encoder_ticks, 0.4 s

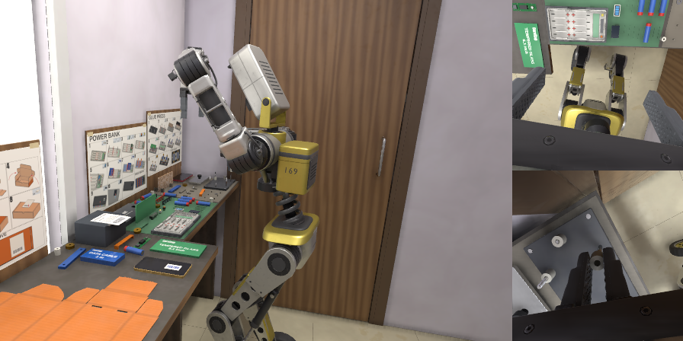R joints 87 74 -91 83 -101 89 -75, 435 -515 87, -2 -19 -98, -100 9 0, 14. L joints 152 21 -110 89 -34 99 -118, 334 69 420, 0 0 -100, 0 -100 0, 110. Torso joints 368. Base. Camera -343 1161 515, 34 -91 -23, -93 -37 7
3036,2887,1010,2994,897,3056,1198,14,3775,2288,799,3055,1661,3175,701,110,368,0,0,2048

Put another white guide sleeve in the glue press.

3026,2887,1007,2999,896,3045,1206,9,3775,2288,799,3056,1661,3175,702,110,368,0,0,2048
